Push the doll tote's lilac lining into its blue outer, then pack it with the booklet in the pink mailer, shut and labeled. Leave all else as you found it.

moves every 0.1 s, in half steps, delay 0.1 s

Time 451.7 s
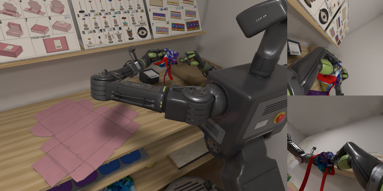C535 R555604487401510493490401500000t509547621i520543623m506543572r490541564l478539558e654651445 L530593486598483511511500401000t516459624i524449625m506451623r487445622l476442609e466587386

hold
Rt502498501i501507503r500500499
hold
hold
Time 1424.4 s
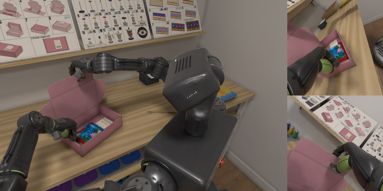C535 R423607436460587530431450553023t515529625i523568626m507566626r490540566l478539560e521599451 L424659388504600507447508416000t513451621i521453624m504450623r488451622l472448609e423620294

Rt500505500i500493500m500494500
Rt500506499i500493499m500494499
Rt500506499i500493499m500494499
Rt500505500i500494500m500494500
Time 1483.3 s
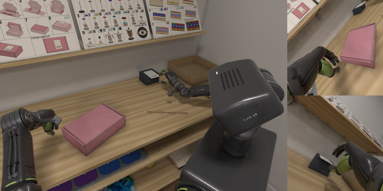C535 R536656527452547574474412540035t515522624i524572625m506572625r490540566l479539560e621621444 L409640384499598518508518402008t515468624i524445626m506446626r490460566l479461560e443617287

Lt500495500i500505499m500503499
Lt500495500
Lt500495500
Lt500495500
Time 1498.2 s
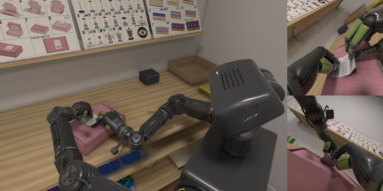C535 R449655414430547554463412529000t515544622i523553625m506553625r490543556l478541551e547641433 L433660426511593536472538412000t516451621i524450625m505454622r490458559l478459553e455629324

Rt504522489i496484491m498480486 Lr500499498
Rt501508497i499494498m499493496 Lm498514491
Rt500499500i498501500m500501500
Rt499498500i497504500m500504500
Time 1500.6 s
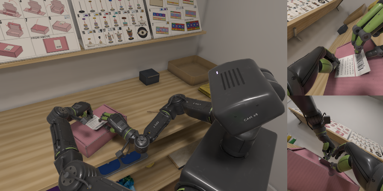C535 R457654409430547554463412529016t515532624i524563625m506563625r490540566l479539560e549641434 L433660426512592536472538412000t516448620i525450625m505460619r490457556l478459551e455629324

R541482499496500495500 Lt500493496i498509497m499498503r500499498
R546476505496500495500t500499500 Lt499501499i498505499m499494505r500499498l500499498
R549474508496500495500 Lt498508502i498499501m499491507l500499499
R542478509496500495500e527484519 Lm499491506r500501501l501501502
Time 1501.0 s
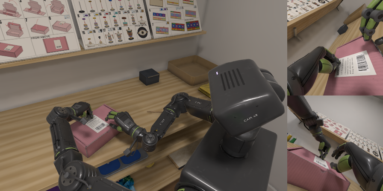C535 R465651409432550553460414531018t515531624i524563625m506563625r490540566l479539560e553640437 L433660426512593536472538412000t516449620i527451625m505460619r490456554l478457549e455629324

R529484507e517484514 Lr500502504l501502504
R515490503 Lm499491506r500502505l501502504
Lt498505501l501501503
Lr500500502l501501502
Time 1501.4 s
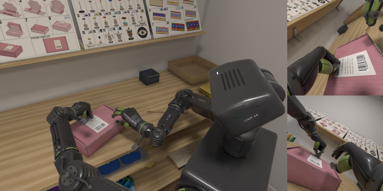C535 R471647410433553552458415532018t515530624i524563625m506563625r490540566l479539560e558637441 L433660426511593536472538412000t516452620i526449626m505460619r490458558l478459552e455629324

R500498500 Lt498506501r500500502
R500498500499500498500 Li500499500m498490507l500500501
Ll500500501
R502498499 Li500499500
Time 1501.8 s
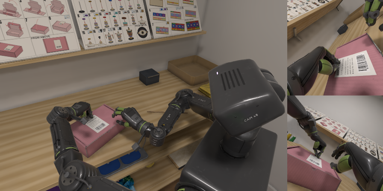C535 R471647410433553552458415533018t515530624i524563625m506563625r490540566l479539560e558637441 L433660426511593536472538412000t516452619i526449626m505461619r490458560l479460554e455629324

R500498503500498497500t500504500i500496500m500496500 Li501499500
R499498511498496494500 Lt497506501
R498496525494492490500t500504500i500496500m500496500
R497496539491486484500t500504500i500496500m500496500 Li501498501
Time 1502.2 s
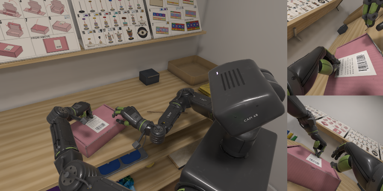C535 R471648413434558548453418533010t515534624i524560625m506559625r490540566l479539560e561635443 L433660426511593536472538412000t516453619i526450626m505461619r490458560l479460555e455629324

R496494548489482481500t500504500i500496500m500496500
R497494552486480478500t500504500i500496500m500496500
R494496555486480478500t500504500i500496500m500496500e562446524
R490498553486480478500t500504500i500496500m500496500
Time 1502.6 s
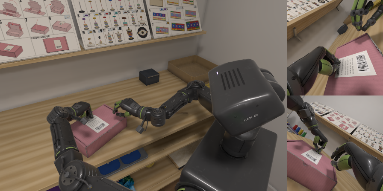C535 R470648424439572533436430532001t515539624i524555625m506554625r490540566l479539560e575625449 L433660426511593536472538412000t516453619i527449626m505461619r490458560l479460555e455629324

R484502550488480476500t500504500i499495500m500496500
R479510544489480478500t500505498i499498499m500498499l500500499 Lt497506501
R472516542490482479500t502519492i497491496m499491495r500501498l500501498
R467520538493484480500t503524489i497489495m499489494r500500497l501500497 Lm497489507
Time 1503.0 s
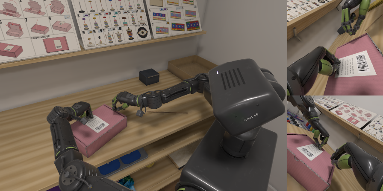C535 R466650433447583520422444528000t515542624i523552625m506551625r490540566l478539559e580619451 L433660426511593536472538412000t516453618i527449626m505461619r490458560l479460555e455629324

R466524531495484481500t501514495i499493498m500493497r500500497l502501497 Lm497489508
R469524526496486485500t500504499i500497499m500498500r500500497l501501497e475472498
R478520521497490490500t500500499i500499500m499500501r500500497
R488518513498494494500t500501499m499500500r500500497l500500498
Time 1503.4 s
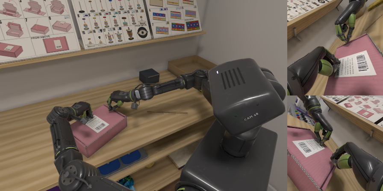C535 R459656440457590510412456521000t516543624i524552625m506551625r490540561l479540555e574612450 L433659426511593536472538412000t516454618i527449626m505461619r490458560l479460555e455628324

R497520505499498496500r500501498l500500498
R500518500l500500499
R499514498
R499512498t501509497i499495498m500496498r499500501l500500501
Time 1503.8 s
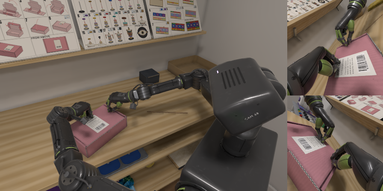C535 R459659441459591509412458520000t515543623i524552626m506551625r490541559l479540554e574613450 L433659426511593536472538412000t516454618i527449626m505461619r490458560l479460555e455628324

Rt503524488i496487494m499488493
Rt505536478i494480490m498482488r500501499l500501500
Rt505535477i494480489m497482488r500501498l500501498 Lm497489507
Rr500501497 Li500499500
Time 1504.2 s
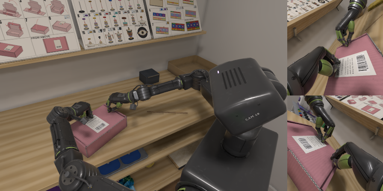C535 R459660441459591509412458520000t516548621i524551625m507549624r490542560l478541554e573613450 L433659426511593536472538412000t516454618i527449626m505461619r490458560l479460555e455628324

R502506499t505533478l500501498
Rr500501498l500501498
R502508499r500501498 L503508497
L508508494
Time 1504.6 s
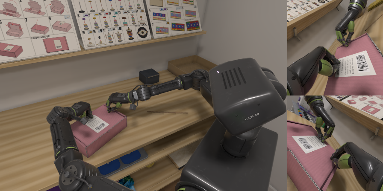C535 R458660441459591510412458520000t516549621i524550625m507549623r490542557l478542551e573613450 L433659426511593536472538412000t516455618i526450626m505461619r490458560l479460555e455628324

Rm498483490 L515506490
R503510500 L521506485
R503510500t504527484i495485492m498486492r500501498l500501498 L527506480
Rt502519489i497489495m499490495 L532508476
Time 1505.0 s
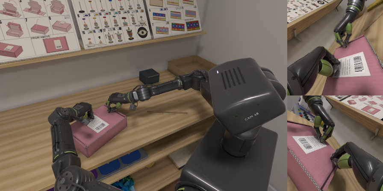C535 R458660441458590510412457519000t515549621i524550625m506549623r490543555l478542550e573613450 L437659423511593536472538412000t514457619i525451625m502452625r490458560l479460555e453631318

Rt501511494i498493498m499494498r500501498 L532508476499502498500
Rt499503497i498497499m498498500r499501498l500501498 L532508476t502486495i499505498m500507496
Rt498496501i499501501m498502502r499501499l500500499 L531508474t505471486i496512494m500516490r500500499
Rt499496501m499502502r500500502l501499502 L531508474t506466480i495515492m501519487r499500498l500499498
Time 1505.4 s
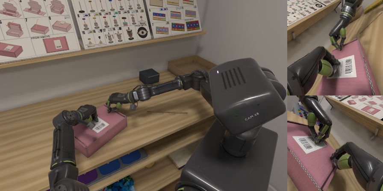C535 R458660441458590509412457519000t516547621i525551625m505549624r490544553l477544548e573613450 L443659419511593536471538412000t513454618i525454624m502451625r490458560l479460555e451633312

Rt501512495i497492497m499495498r500499504l501497504 L532508476t504477487i496508496m499514491r499500497
Rt503526485i494484492m499488493r500499504l501498504 L532506476t500486491i498507497m496510494r500499497l500499498
Rt505534478i494480489m499483489r500499502l501499502 L529506476t498494495i499503498m495505498l500499498
Ri494482490r500500499l501500500 L524506479t496502499i500499501m495501501r500499498l500499498
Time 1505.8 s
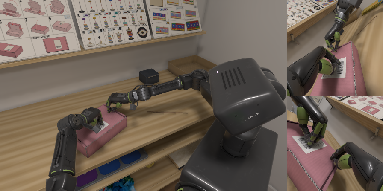C535 R458660441458590510412457520000t516549620i525550625m507549623r490543557l478541552e573613450 L449660414511593536471538412000t518450618i526453625m508452624r490458557l478459552e449635305

Rt504531479i494480489m496484490l500501499 L518506485t495509502i501495502m496498503r500499498l500499498e493496482
L509506489i502494502m501498502l500500499e495496488
Rt505532480m497483490 Lr500501502l501501502
Rt505531480 Li499500500r500501503l501501503
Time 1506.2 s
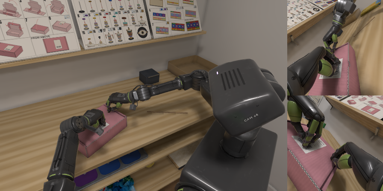C535 R458660441458590510412457520000t516550620i524551625m507549623r490543556l478542551e573614450 L452659412511592536471538412000t514456619i527449626m503451626r490457555l478458550e448635301

Rt504528482i495482491m497485491r500501498l500500499 Lt499495498i498504499m500503498r500501504l501501503
Rt502520487i496486494m498489494l500501498 Lt501480490i495512495m501512493r500501502
Rt500513492i498490496m498492497r500501498 L499506493t504468481i493518491m498518489r499500500
Rt498505496i499494498m497496499r500501498l500501498 L496506485t502475485i495512494m497515491r500499497l500499498
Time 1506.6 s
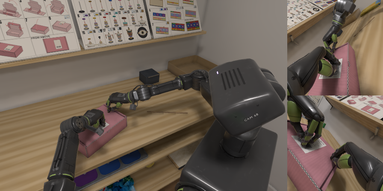C535 R459660441458590510412457520000t517551620i527550625m507549624r490544554l478543549e573614450 L452660412511593536471538412000t514455619i524455623m509450626r490458559l479459554e448635301

Rt497497500i498500501m497500502r500501498 L489506483t501482490i498506498m495512494
Rt498492501i499502501m501502502r499500500l500500501 L479506484t502491494i504503499m494508496l500499498
Rt498494501r500499503l501498503 L472506495t502499498i506497501m494504498r500499498l500499498
Rr500498505l502498504 L468506509t500507501i503493502m495501500r499499498
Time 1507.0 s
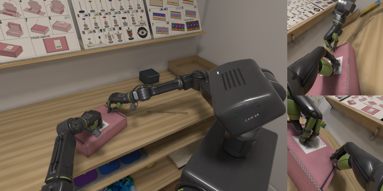C535 R459660441458590510412457519000t515548620i526552626m504549624r490544554l477543549e573614450 L449659409512592536471538412000t511453617i523456623m505448627r490457557l478458551e448635299

Rl501498504 L467506520r499500500l501500500
Rt498496501m500503502r500499503l501499503 L464506522t500504501i501497501r500501502l501501502
L465508524t500495498i498503499m500503499r500502504l501502503
Rr500500501 L465508524t502480491i496512496m500509495l500501503
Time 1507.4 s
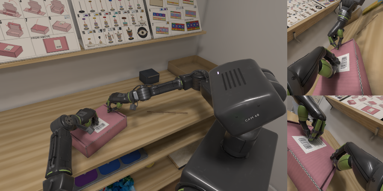C535 R459660441458590510412457520000t516547620i525552626m505549624r490542559l479540554e573614450 L442659414512592536471538412000t512459618i526450625m504451626r490458557l478458552e449635305

Rr500500501l500500501 L465508524t503475487i495513494m499512492r500500499l501500500
L465508524t501484493i497506497m501508496l500499498
Rm499503502 L467508526t498497498i499499500m499504499
Ri500499500 L468508524t495506502i500496502m498500502r500499498l500499498
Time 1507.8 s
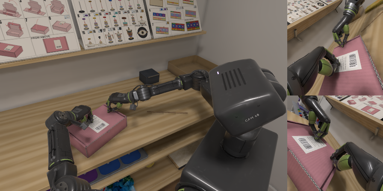C535 R459660441458590510412457520000t516547620i525552626m505549624r490542560l478540555e573614450 L435659419512593536471538412000t514450616i524456623m503452624r490458557l478459552e451632314

L478508524t497510503i501495502m502497503r500499498
L493510526r500500501l500500501
Ri499499500m500502502 L510510531r500501503l501501503
L520510533
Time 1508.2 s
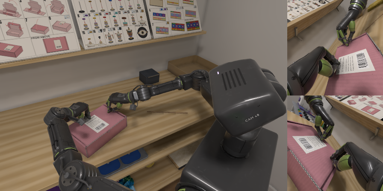C535 R459660441458590510412457519000t515546620i525552626m504549624r490542560l478540555e573614450 L432659426512593536471538412000t515454616i524453625m504454624r490458557l478458552e456628326

Ri499499500 L526510528i501497501r500501502l501501502
L528510515
L531510497i502497501r500500501l500501501
Ri500499500 L533510483e480520454
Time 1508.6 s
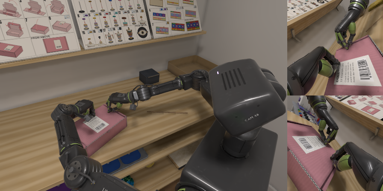C535 R458660441458590510412457519000t515545620i525551626m504548624r490542560l478540555e573614450 L437659429511593536471538412000t515454616i525451625m504453625r490459560l479460554e457629326

L538510473r500500501
L541510471
Rt500505498i498496498m500501501 L541510471
Rt502521491i496488494m499494497 L539510472m500497502
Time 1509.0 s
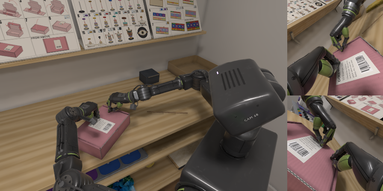C535 R459660441459590510412457520000t515545620i525551626m504547623r490542560l478540555e574614450 L444659424510593536472538412000t515455617i526450626m504453624r490459560l478460554e452632316

Rt504534481i494481490m499487492r500500499l501500499 L533510477i500499500
Rt505533480i494482490m500487492r500501497l500501498 Lt495505502
Rt505525484 L509510495m500498501
Rr500501497l500501498 L507510496
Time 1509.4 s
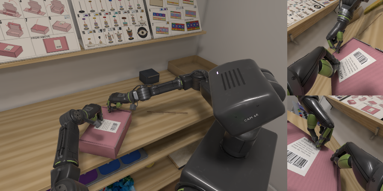C535 R459660441458590509412457520000t516557617i523547624m505540618r490542558l478541553e573614450 L447659422511592537472538412000t515455617i525451625m504452625r490459560l478460554e451633312

hold
Rm499494496l500500499 L514510491
Rt504517490i497487494m499497499r499501498l500501498 L526510481
Rt503510495i498491497m499501501r499501498 L536510475t498501501i500497501
Rt503503499i501494499m499505503r500501498l500501498 L536510472i500497501
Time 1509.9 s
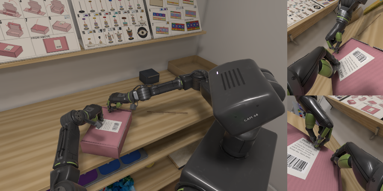C535 R459660441458590509412457520000t514556618i521548624m505539617r490543555l478542551e574614450 L450659419511592537472538412000t511459619i524453625m504449626r490459560l478460554e450634308

Rt503495502i503499500m499510504r500501498l500501498 L528510468t502485495i498505498m500510495l500500501
Rt501487506i501503501m500511505 L511510467t504471486i496513494m499517490r500500499l500499500
Rr500500501l501499502 L494510465t505466480i495516491m500521486r500499498l500499498e493500470
Rt499489505i500502501r500499504l501498504 L485510463t504475485i499510494m500519488r500499497l501499498
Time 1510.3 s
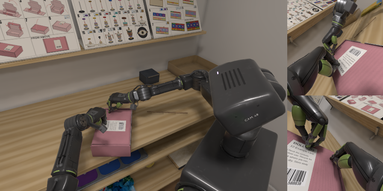C535 R459661441458590509412457520000t516554619i526549625m505543619r490544554l477543549e574614450 L454659414511592537472538412000t510453618i519457623m506448626r490459560l478460555e448635301

Ri501501500r500498505l501498504 L479510463t504483490i502505497m496515491l501499498
Rl501499503 L473510462497500500500t502492495i503500500m496512494r499499497l500499498
Rt498489504i500501500r500499502l501499502 L470510468t501501499i504496502m495508497
Ri500501500m499508504 L468510475t499509502i503491504m496505499r500499498l500499498
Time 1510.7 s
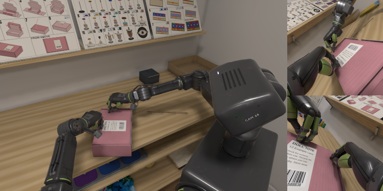C535 R459660441458590509412457520000t516554620i527551626m505544620r490542559l478541553e574614450 L450659408512592537471539412000t511450617i523459622m509446627r490458557l479458552e447635297

Rt497488503r500500501 L468510490t501508502i502493503l500500499
Ri501501500r500500501l500500501 L465510506t501505503m501505498r500501502l501501501
Ri501501501 L466506518t502487496i497507497m500510494r500501504l501502503
L465506524t504472486i494516492m499516489r500501503
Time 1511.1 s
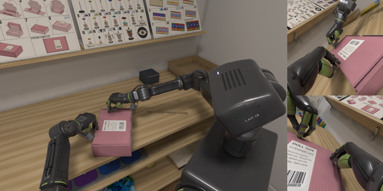C535 R459660441458590509412457520000t516553619i527551625m504545620r490542560l479540554e573614450 L443660406512592536471538412000t511458619i526449626m505449626r490458557l478459551e448635299

Rt497489504 L465506524t505469482i493518491m498518488r500499499l500499500
Ri501502500 L468498524t504478488i498510495m498516491l500499498
L468496524t504487493i503505499m497512494r500499497
L468498524t502495497i503500501m496508497l500499498
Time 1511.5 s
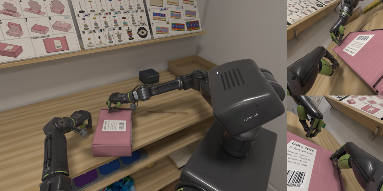C535 R459660441458590509412457520000t516552619i527550626m504545620r490542560l478540555e574614450 L436661411512593535471537412000t511452618i520456623m509448627r490457557l478458552e449634305

Rt496489503i501502501 L470496523t501504500i503496502m498504499r499499498l500499498
L470496523t502506501i502493502m503502499l500499499
L473498520r500501501l501501502
L480498517r500502503l501502503
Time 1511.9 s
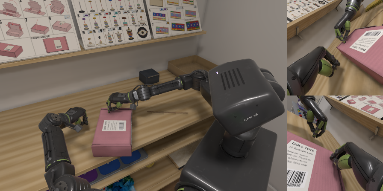C535 R459660441458590509412457520000t516551619i527551626m504546621r490542560l478540555e574614450 L428660417512593535471537412000t511457619i524454624m505449627r490456555l478457550e453630318

Rt497491503 L486498509i501497501r500501504l501502503
Lm500501499r500501503l500501503
Ri501502500 Li500497501m500502499
Lr500500501
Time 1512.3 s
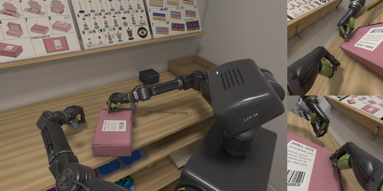C535 R459660441458590509412457520000t516550619i527551626m504546621r490542560l478540555e574614450 L426660419512593536471537412000t511457619i524454624m505449626r490458559l478460554e454629322

Lt500501501r500500501
Ri501501501m499505503
Li501498501l501500500
Lt500509502i501496501m500499500r500501506l501501505
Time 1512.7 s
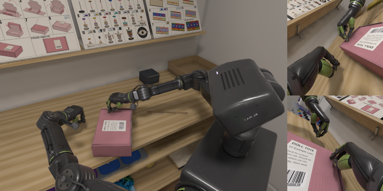C535 R459660441458590509412457520000t516548620i528551626m504548622r490542560l478540555e574614450 L426661419511593536471537412000t511457619i523453624m505449626r490459560l478460555e454629321

Ri500501500 Li501497501
Lm501500500
Lt501504501
L499500498t501502502m500501500
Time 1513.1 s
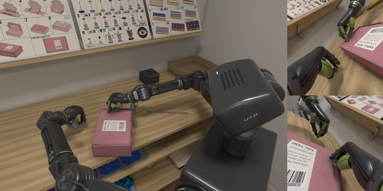C535 R459660441458590509412457520000t516548620i528552626m504548622r490542560l478540555e574614450 L426661419511593536471537412001t511465621i524450626m506449626r490460566l479461559e454629321

L500496497t502505502
R500508497i499499500 L501484492t503488497i497507497m499508495r500500498l500500499
R500506497i498499500 L501470483500498500500t505472488i495515493m499515490r500500497l500500497
Rt500509496i496492497m499497499 L514456470500494500500t506463480i494519489m498518487r500500497l501500497e472494442
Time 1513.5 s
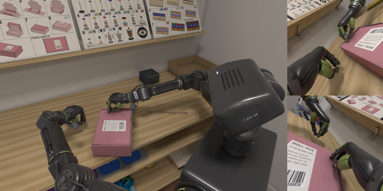C535 R459660441458590509412457520000t515547620i528552626m504548622r490542560l478540555e574614450 L426659419511593535471537412000t513467622i523452625m506451625r490460566l479461559e453628321

R500504497t502524487i494485493m499490494 L529452457498488501500t505472485i496514492m499513491r500500497l501499497e465496415
Rt504531481i493480490m499486492r500501498l500501498 L543464448497480500500t503482491i497509495m499509494r500500497l501499498e467498402
R503504497i492484491m498486491r500501497 L554478446497476500500t502489495i499505497m499505497r500500497l500500498e476498403
Rt502525483m496488493l500501498 L564484446496474498500t501497499i502503499m499501500r500500497l500500498e482486408
